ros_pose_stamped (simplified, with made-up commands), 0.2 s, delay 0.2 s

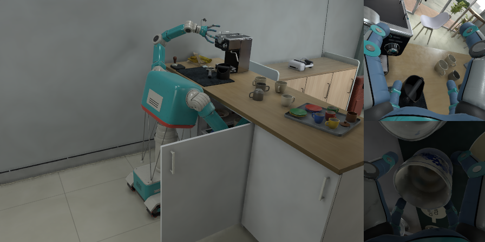R 578 -340 527, 30 -2 -95, -54 82 -19, 96, tips 0 -54 123, 55 0 123, 0 55 123, -54 0 124. L 520 163 1177, 84 -49 -24, 9 -32 94, 120, tips 0 67 123, 66 0 123, 0 -67 123, -66 0 123. Base. Camera -1022 -1773 1618, 49 76 -43, 84 -53 3
right_pose: {position: {x: 0.5784, y: -0.3401, z: 0.5273}, orientation: {x: -0.294, y: 0.944, z: -0.056, w: 0.140}}
right_gripper: {position: 0.0957}
right_thumb: {thumb_x: 0.0000, thumb_y: -0.0542, thumb_z: 0.1230}
right_index: {index_x: 0.0545, index_y: 0.0000, index_z: 0.1233}
right_middle: {middle_x: 0.0000, middle_y: 0.0549, middle_z: 0.1235}
right_ring: {ring_x: -0.0543, ring_y: 0.0000, ring_z: 0.1235}
left_pose: {position: {x: 0.5196, y: 0.1628, z: 1.1772}, orientation: {x: 0.723, y: 0.312, z: 0.368, w: 0.494}}
left_gripper: {position: 0.1204}
left_thumb: {thumb_x: 0.0000, thumb_y: 0.0670, thumb_z: 0.1232}
left_index: {index_x: 0.0663, index_y: 0.0000, index_z: 0.1233}
left_middle: {middle_x: 0.0000, middle_y: -0.0668, middle_z: 0.1229}
left_ring: {ring_x: -0.0665, ring_y: 0.0000, ring_z: 0.1232}
base: {forward: 0.0000, left: 0.0000, turn_left: 0.000}

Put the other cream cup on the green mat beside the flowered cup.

right_pose: {position: {x: 0.5500, y: -0.3371, z: 0.5470}, orientation: {x: -0.287, y: 0.919, z: -0.100, w: 0.251}}
right_gripper: {position: 0.0963}
right_thumb: {thumb_x: 0.0000, thumb_y: -0.0553, thumb_z: 0.1229}
right_index: {index_x: 0.0549, index_y: 0.0000, index_z: 0.1232}
right_middle: {middle_x: 0.0000, middle_y: 0.0553, middle_z: 0.1234}
right_ring: {ring_x: -0.0547, ring_y: 0.0000, ring_z: 0.1235}
left_gripper: {position: 0.1202}
left_thumb: {thumb_x: 0.0000, thumb_y: 0.0662, thumb_z: 0.1231}
left_index: {index_x: 0.0665, index_y: 0.0000, index_z: 0.1232}
left_middle: {middle_x: 0.0000, middle_y: -0.0668, middle_z: 0.1228}
left_ring: {ring_x: -0.0668, ring_y: 0.0000, ring_z: 0.1231}
base: {forward: -0.0002, left: 0.0000, turn_left: -0.001}
